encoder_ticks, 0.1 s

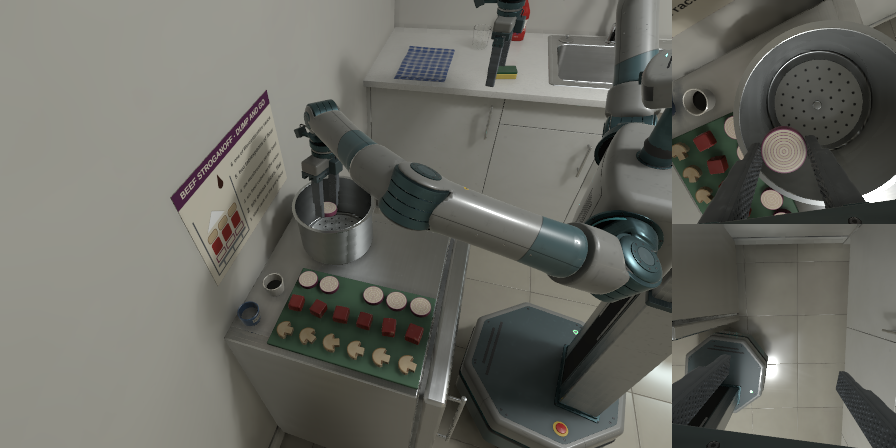R joints -15 131 39 109 -47 93 -140, 450 -355 343, 0 0 -100, 0 -100 0, 128. L joints 118 23 -118 67 -66 90 30, 728 234 193, 0 14 -99, -11 -98 -14, 53. Torso joints 621. Base. Camera 283 869 939, 38 -57 -73, -88 -47 -9
1877,3538,2497,3285,1514,3101,452,128,3386,2307,702,2809,1292,3077,2393,53,621,0,0,2048

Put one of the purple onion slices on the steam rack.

1877,3538,2497,3286,1515,3101,453,128,3372,2269,703,2757,1289,3081,2398,52,621,0,0,2048
